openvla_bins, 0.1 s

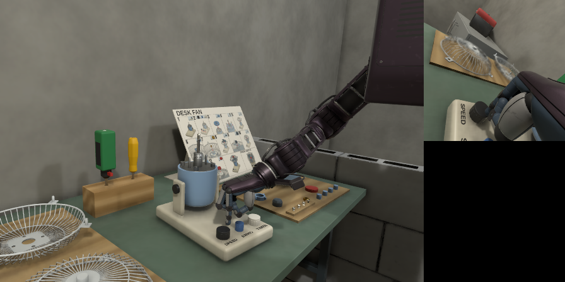R 35 174 633, -34 94 2, -91 -32 -27, 0, tips 18 37 67, 15 38 104, 5 37 63, -9 34 55, -19 32 50. Base. Camera 363, 4 -98 -20

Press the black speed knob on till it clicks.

128 128 128 128 128 128 0 128 128 128 128 128 128 128 128 128 128 128 128 128 128 128 128 128 128
